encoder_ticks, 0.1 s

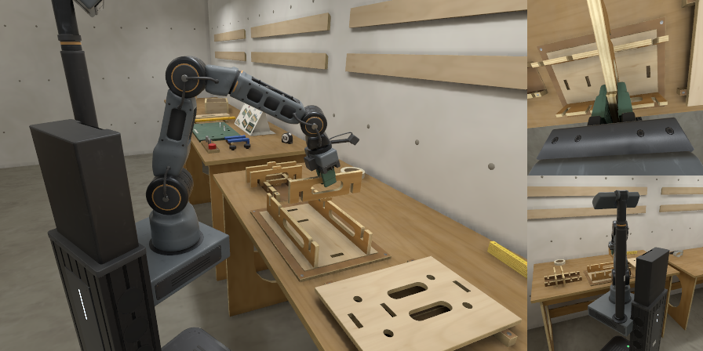R joints 48 7 109 8 46 -22, 373 -325 207, 28 -16 -95, -52 -85 -1, 12. Torso joints 471. Base. Camera -435 -729 563, 73 58 -36, 62 -78 0
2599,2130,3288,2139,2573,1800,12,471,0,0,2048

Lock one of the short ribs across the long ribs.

2681,2165,3266,2169,2572,1701,0,471,0,0,2048
